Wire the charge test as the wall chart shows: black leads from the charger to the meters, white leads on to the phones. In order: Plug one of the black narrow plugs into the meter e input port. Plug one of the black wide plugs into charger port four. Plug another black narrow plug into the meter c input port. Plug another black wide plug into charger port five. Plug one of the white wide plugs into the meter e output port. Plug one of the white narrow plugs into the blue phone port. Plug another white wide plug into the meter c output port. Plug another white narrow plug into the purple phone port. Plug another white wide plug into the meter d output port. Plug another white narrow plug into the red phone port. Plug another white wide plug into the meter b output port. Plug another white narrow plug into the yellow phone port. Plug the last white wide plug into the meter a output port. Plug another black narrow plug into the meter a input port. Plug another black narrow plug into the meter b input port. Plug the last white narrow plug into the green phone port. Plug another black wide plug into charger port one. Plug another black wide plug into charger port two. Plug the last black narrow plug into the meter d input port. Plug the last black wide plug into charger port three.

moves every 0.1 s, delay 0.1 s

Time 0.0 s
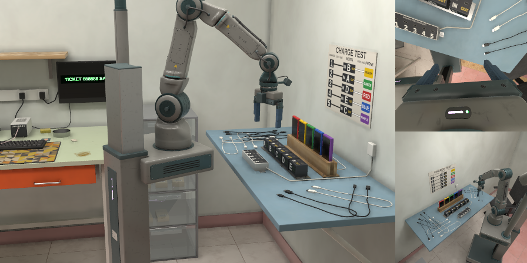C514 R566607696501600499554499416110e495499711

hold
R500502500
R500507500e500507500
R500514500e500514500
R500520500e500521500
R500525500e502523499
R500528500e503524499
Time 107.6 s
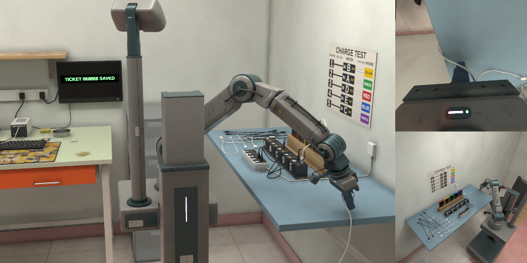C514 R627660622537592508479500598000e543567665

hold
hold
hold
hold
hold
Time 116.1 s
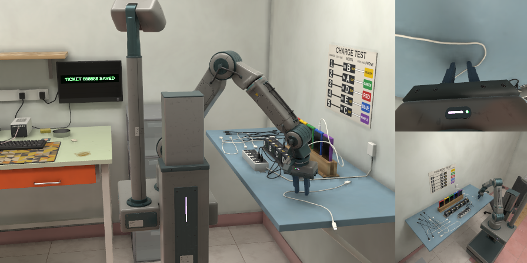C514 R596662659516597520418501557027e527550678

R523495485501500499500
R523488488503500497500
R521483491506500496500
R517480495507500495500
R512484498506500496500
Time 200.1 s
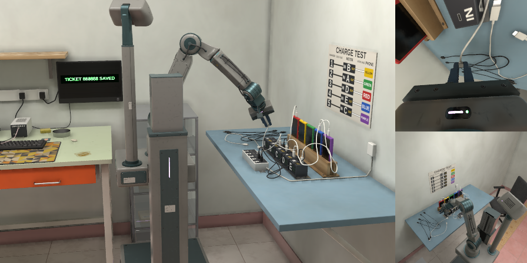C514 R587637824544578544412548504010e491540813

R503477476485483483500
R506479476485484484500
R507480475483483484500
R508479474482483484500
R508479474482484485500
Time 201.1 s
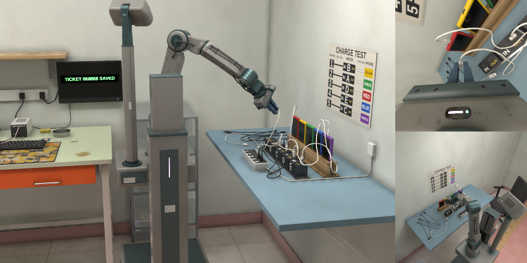C514 R593616799564571529465561429010e480536807

R511482477479485488500
R515485478478485488500
R522490480478486488500
R527494484478486488500
R530497486478487488500
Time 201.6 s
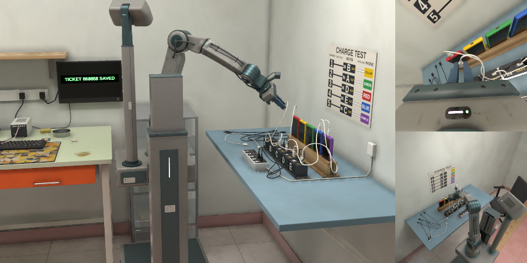C514 R602609788572566521496533406010e484537806

R529499487479487489500e519506494
R527502488480489491500
R527506489483491493500
R524512496488494495500
R519516499494497497500
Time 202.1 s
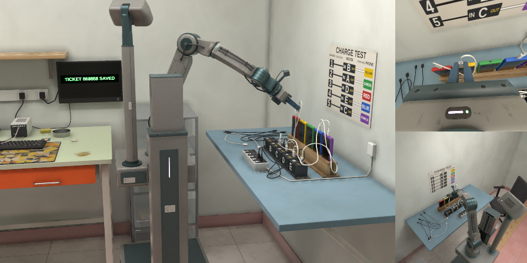C514 R616611783578561514516502401010e494541804

R513516501
R509512501
hold
hold
R499500500
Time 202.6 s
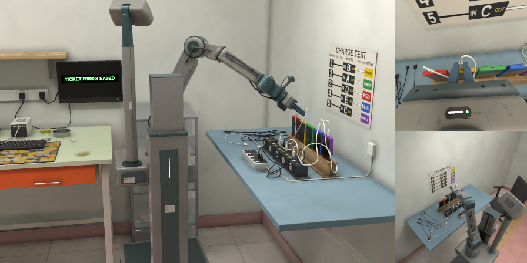C514 R620616784578561514517500402010e499543803

hold
hold
hold
R499502499499500500500
R498504498498501499500
R498506499
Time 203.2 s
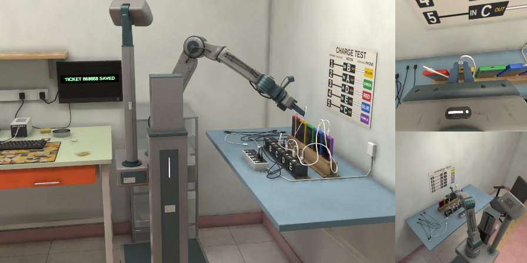C514 R620617784578561513517500401010e499543803

R499506499
R500507500
R500508500
R499508500
R500508500
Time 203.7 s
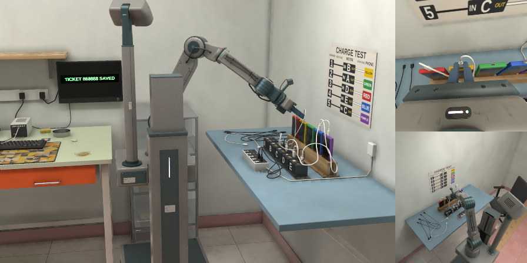C514 R619620783579560512516498401010e500544803

R500510500
R500512500
R499511500
hold
R500505500
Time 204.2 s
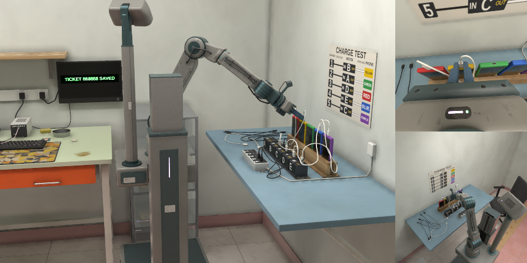C514 R619621783580559512516498401010e500544802

R500501500
R500498500
R500496500
hold
hold
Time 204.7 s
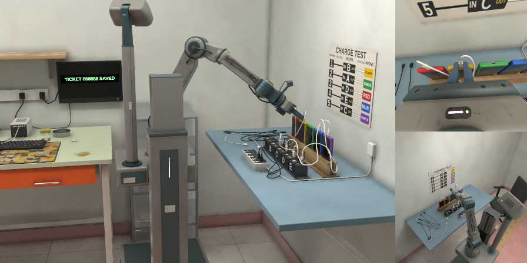C514 R619621783579560512516498401010e500544803

R500498500
hold
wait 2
R500501500
R500503500500500500513
R500503500
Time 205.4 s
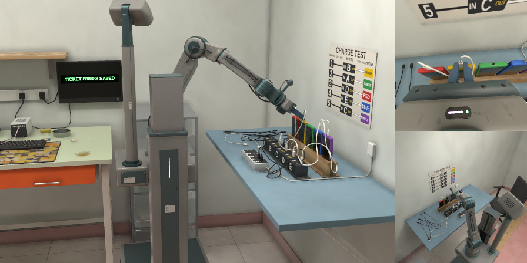C514 R619621783579560512516498401010e500544803

hold
hold
R499500500
R496497500
R491492499
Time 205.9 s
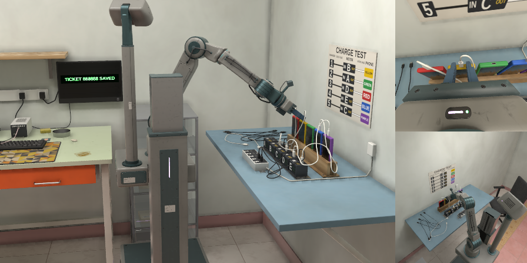C514 R619621783579560512516499401023e500544803

R485485498
R480479497500500500503
R479474498498499500500
R480473500494499501500
R483481505488497502500
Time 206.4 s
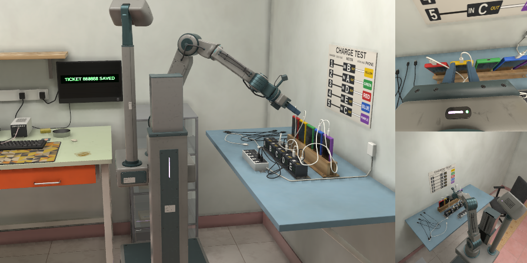C514 R611612782579560512517497402026e488539804

R485492509482496503500
R486504512476495504500
R486510513473495505500
R487514513474494506500
R488514512476494506500
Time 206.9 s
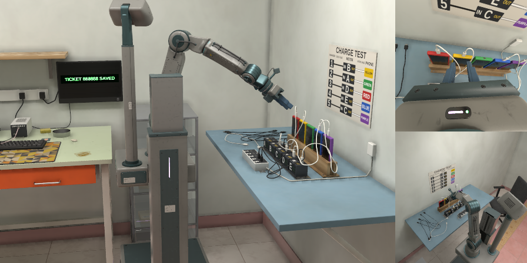C514 R603611787575566494525464410026e481537810

R488515511477494507500e498501522
R487516512476494508500e499502526
R487516513475494510500e501504530
R486517514474493511500e502506536
R486516515474493512500e503508538
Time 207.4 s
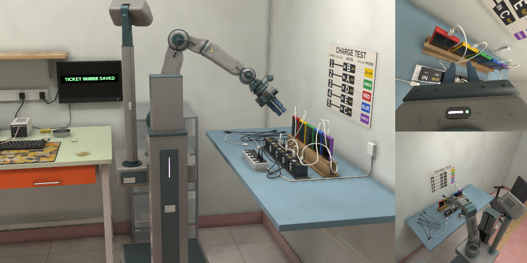C514 R597619794567570474541436435026e480538824

R485517515474493514500
R485516515475493515500
R485515514477493515500
R485515514479493516500
R485517514479494518500
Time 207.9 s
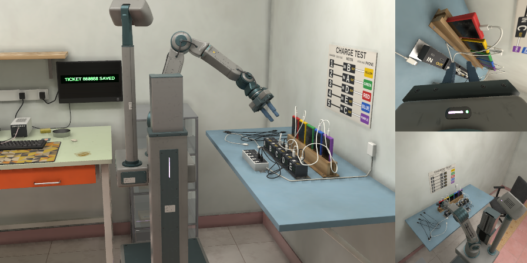C514 R589627801555569452564429471026e482543840

R485518515479494519500
R484519516479493520500
R484519516481493521500
R485519515482494521500
R485522514483495521500
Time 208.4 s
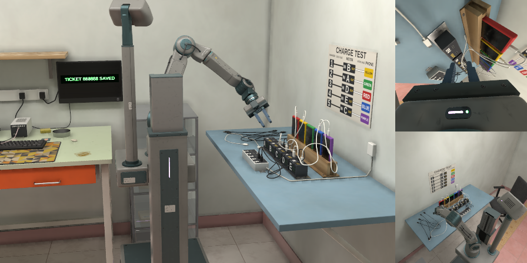C514 R581637809538563432588453505026e486550852

R484527515484495523500
R484532515485496523500
R486535514487497522500
R488532512489497519500
R491524509493498514500
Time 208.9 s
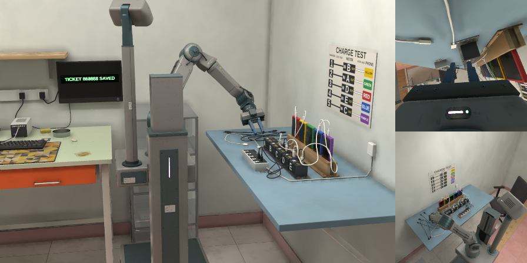C514 R574650816522556420598488518026e495562864

R494515505496499509500
hold
hold
hold
R502500496
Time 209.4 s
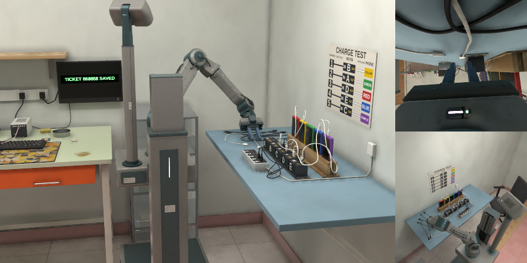C514 R572656818517554417598500520026e497565866

R503500490500499500500
R505503482501499500500
R506506478501499500500
R506510482501499500500
R503512489
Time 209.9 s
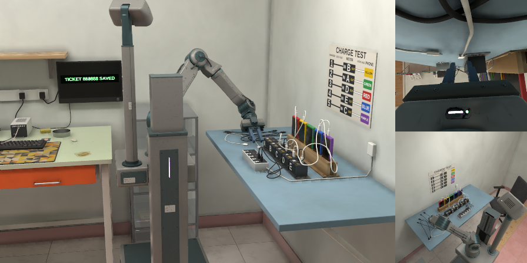C514 R575657811518554418598500521026e501565864

R501510495
R500507498
R500504499500500500473
hold
hold
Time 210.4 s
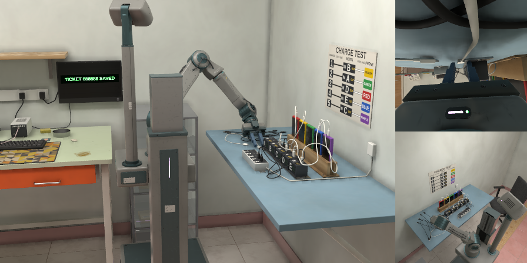C514 R575661809519554418598499522014e502567865

hold
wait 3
R499501500
R499496501
R499489503
R499478505
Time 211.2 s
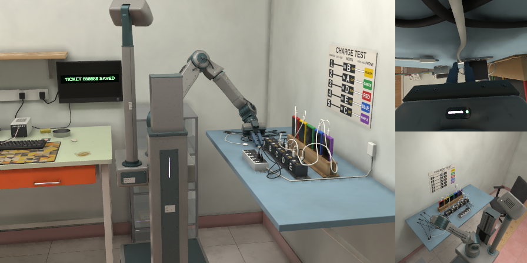C514 R575659809518555418598500522014e501566864

R499470507501500499500
R499466505503501496500
R500467502506503492500
R502472497510505487500
R504477493513506483500
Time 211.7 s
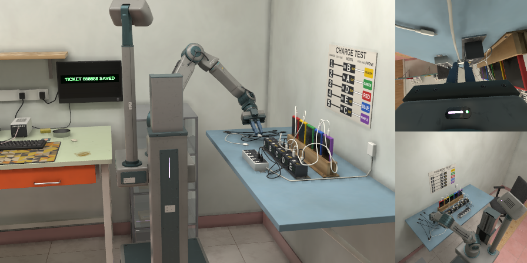C514 R575643810522561424597485516014e493555856

R505483491516508481500
R504486491517509480500
R504489491518510480500
R504491492519510481500
R504493492520511483500
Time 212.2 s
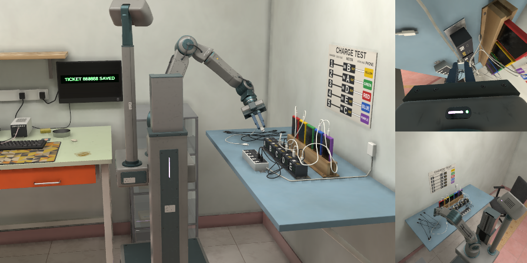C514 R577637807533572438589454494014e485546844

R503493492519511485500
R503494492520511485500
R503494493521512485500
R503494492522513486500
R504494493522513488500
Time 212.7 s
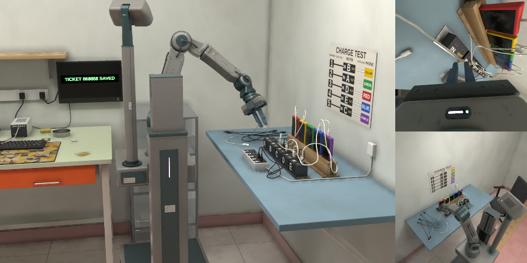C514 R579634803542581458570442458014e480540831

R503494493522513489500
R503495493522513490500
R502496493523513491500
R503497493523514492500
R503497494524514493500
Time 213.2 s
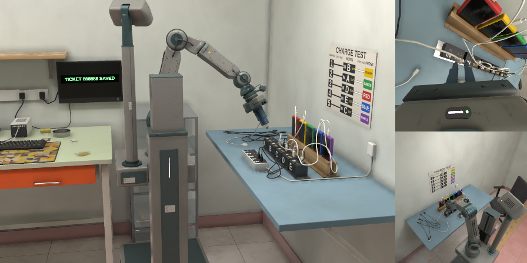C514 R580632799548585480547456424014e477536818

R503498494525514495500
R502500493524514496500
R503502494523513497500
R505507496521512497500
R508511497519511498500
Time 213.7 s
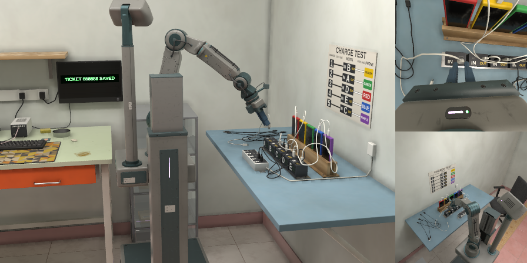C514 R582632796552585503524488404014e478536812

R511517499513507499500
R512519501507503500500
R511518502
R508513501
R504506501
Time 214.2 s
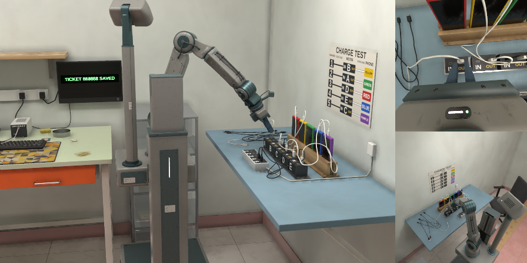C514 R587640796553584510518500402014e489539813

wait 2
R500500500
hold
R500502499500501500500
R499504498499501499500
R498506497
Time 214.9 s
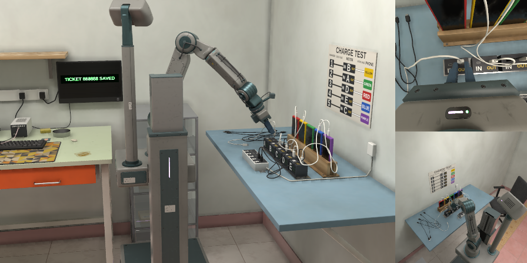C514 R587641795553584509517500402014e489540813

R499507498
R500507500
R500508501
R500508500
R500509499
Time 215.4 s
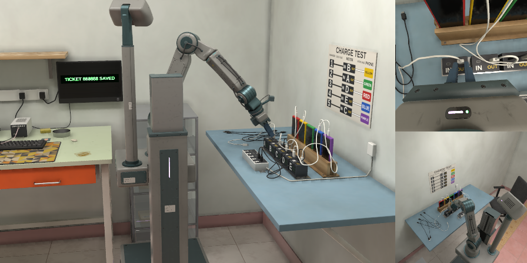C514 R587645795554584508517499402015e491540812

R500511500
R500513500
R500515500
hold
R500507500
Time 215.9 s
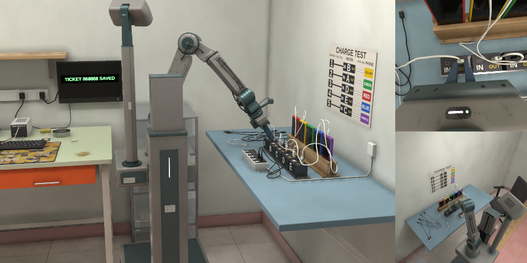C514 R587647795556583509517499401014e493541811

R500503500
R500500500
R500498500
R500497500
hold
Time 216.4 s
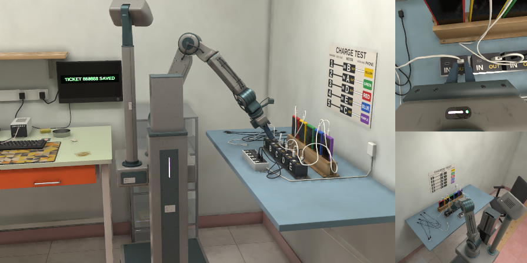C514 R587647795554584509517499401014e493541812

hold
R500497500500500499510
hold
R499498500
hold
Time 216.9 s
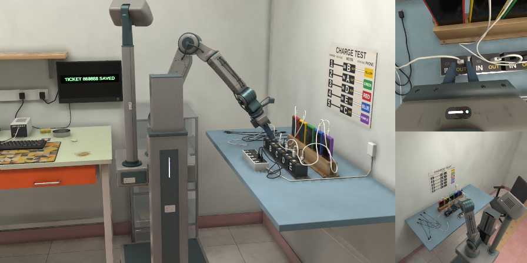C514 R587646795554584508517499401024e492540812

R499499500
R497495500
R493490499
R488480498
R484472498500501500500
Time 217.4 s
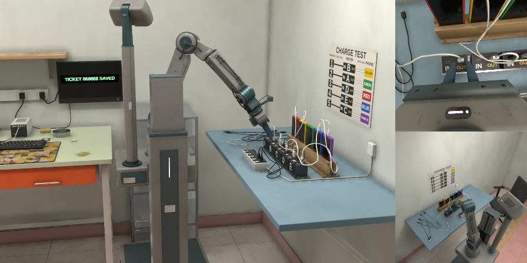C514 R584641794554584509517499401024e487539812

R486466501502504500500
R491467506505507500500
R501472513510513501500
R509479519514519501500
R514486524517523501500
